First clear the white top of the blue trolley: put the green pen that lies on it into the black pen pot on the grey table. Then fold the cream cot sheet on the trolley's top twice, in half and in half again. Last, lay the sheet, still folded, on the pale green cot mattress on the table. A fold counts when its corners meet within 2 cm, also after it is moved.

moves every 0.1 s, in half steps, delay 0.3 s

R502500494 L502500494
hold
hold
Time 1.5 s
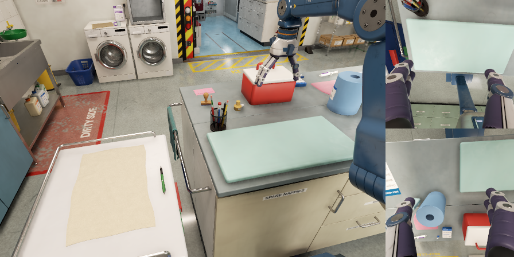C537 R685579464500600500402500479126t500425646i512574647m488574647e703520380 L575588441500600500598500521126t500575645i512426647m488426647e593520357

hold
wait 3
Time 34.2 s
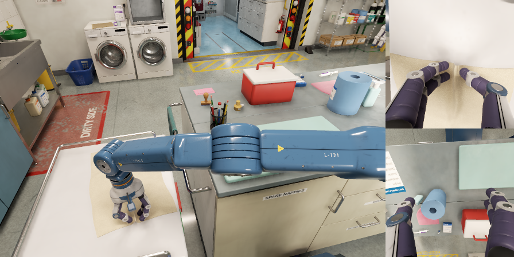C537 R685564464500600500402500479126t500425646i512574647m488574647e703504379 L452657349511599492408507462017t500527644i512491647m488494646e519574325

Lt500501501i500501499m500499500
Lt500494499i500505497m500504498
Lt500488497i500508495m500508496
Lt500484496i500511495m500511495
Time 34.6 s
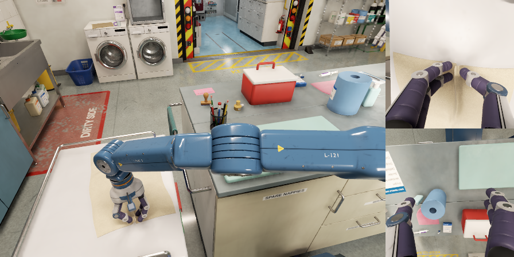C537 R685564464500600500402500479126t500425646i512574647m488574647e703504379 L452656349511599492408507462011t500527644i512498647m488499646e519574325

hold
Lt500492498m500507497
Lt500492498i500506498
hold
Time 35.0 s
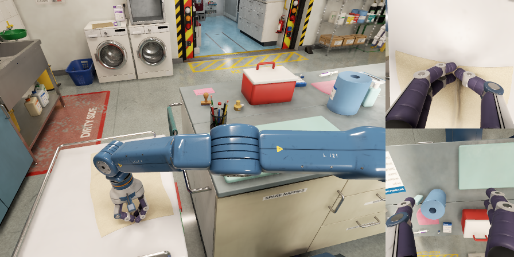C537 R685564464500600500402500479126t500425646i512574647m488574647e703504379 L452657349511599493408508462000t500517642i512505643m488505643e519574325

hold
Lt500491497i500506497
L514494490497500501500
L510482491485500508500
L503462491471502516500
L496440492471504522500
L490424492480502523500t500493498i500505498m500505497
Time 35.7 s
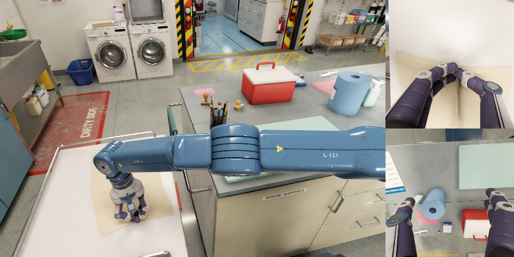C537 R685564464500600500402500479126t500425646i512574647m488574647e703504379 L452657349511599492408507462000t500517643i512505644m488505644e519574325

L487418487492502516500t500495499i500504499m500504498
L488420485502502511500t500496499i500503499m500503499
L488424485505502510500t500498499i500502499m500502499
L486422487504502514500t500499500i500501500m500501500
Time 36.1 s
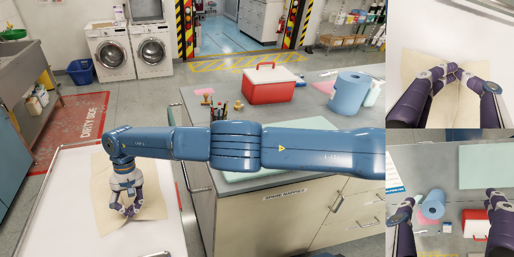C537 R685564465500600500402500479126t500425646i512574647m488574647e703505379 L448648350498597474408488463000t500517643i512505644m488505644e519569324

L489424488501502517500
L497430490497500516500t500498499m500502499
L520456496491496508500t500498499i500501499m500501499
L547488503488492498500
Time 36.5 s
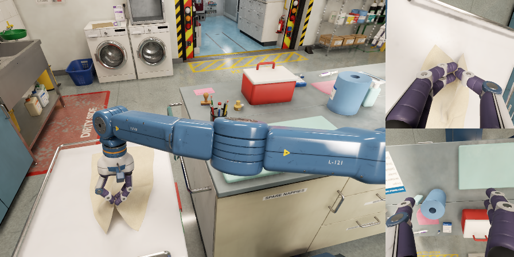C537 R685564464500600500402500479126t500425646i512574647m488574647e703504379 L441632349489596476408481464000t500517643i512505644m488505644e520566321

L563520509494488487500t500498500
L567534508502482482500
L570536507503480484500t500497499m500502499
L572534505500480487500t500496499i500503499m500503499
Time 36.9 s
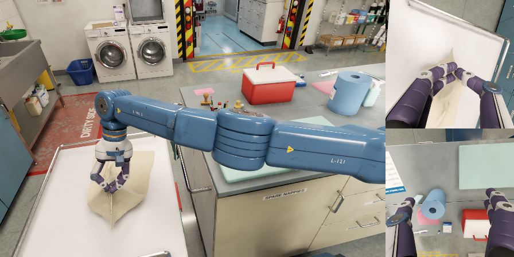C537 R685564464500600500402500479126t500425646i512574647m488574647e703504379 L442623352485594470411474463000t500518643i512505644m488504644e520563322

L576534507496480494500t500498499i500502499m500502499
L573534508492480499500i500501500
L570536505495482503500i500501499
L563542500497482503500t500497499i500502499m500503499
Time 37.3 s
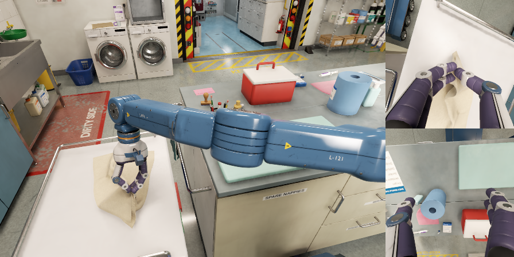C537 R685564464500600500402500479126t500425646i512574647m488574647e703504379 L456633358500595469415484450000t500517644i512505645m488504645e520564322

L559546499499482504500t500498499i500501499m500501499
L556546498500482506500t500497499i500502499m500502499
L550542496502484507500t500498500i500501500
L542536493501486504500
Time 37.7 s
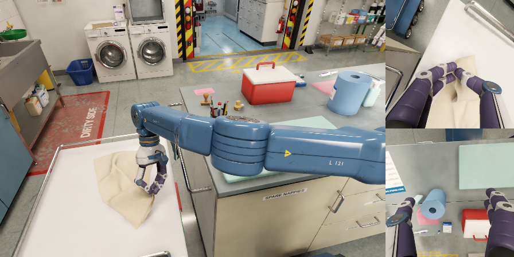C537 R685564464500600500402500479126t500425646i512574647m488574647e703504379 L467642363502594465422480441000t500517643i512505645m488504645e520566321

L527516488501492503500
Lt500496499i500503499m500503499
Lt500498499i500501499m500502499
hold
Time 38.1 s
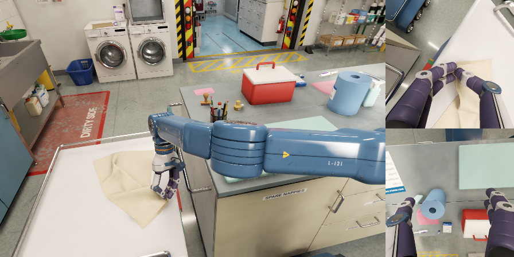C537 R685564464500600500402500479126t500425646i512574647m488574647e703504379 L475653367502594465430476433000t500517644i512504645m488504645e519568322

hold
hold
L508488477
L506488477
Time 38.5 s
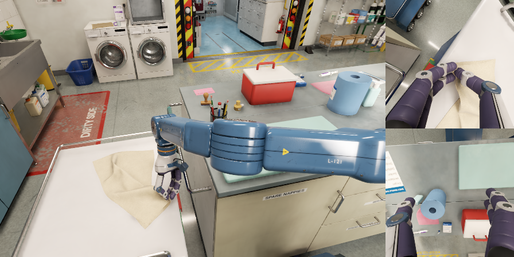C537 R685564464500600500402500479126t500425646i512574647m488574647e703504379 L476654367502594465431476432000t500517644i512504645m488504645e519568322

hold
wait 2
L511488480t500499500i500499500m500499500
L512486483t500503501i500487502m500487502
L512486483t500508501i500475502m500475502
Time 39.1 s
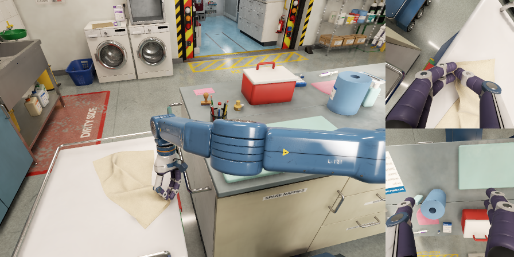C537 R685564464500600500402500479126t500425646i512574647m488574647e703504379 L476654367502594465431476432000t500517644i512504645m488504645e519568322

L512486483t500510501i500479501m500479501
L512488483t500508501i500480501m500480501
L512484483501498498500i500488500m500488500
L506460481502490488500
